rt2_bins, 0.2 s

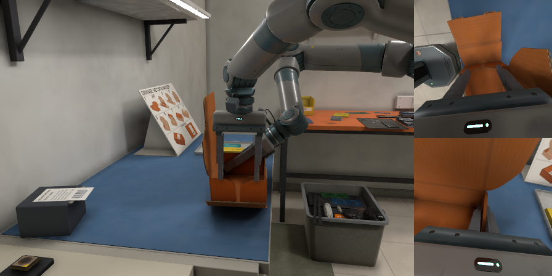R 689 -92 30, 80 3 -60, 3 -100 0, 11. L 634 135 83, 2 1 -100, 100 3 2, 80. Base. Camera 562 947 374, 18 -96 -23, -98 -18 -2

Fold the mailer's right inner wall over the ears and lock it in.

0 128 128 128 127 129 129 238 127 128 128 128 128 128 91 128 128 128
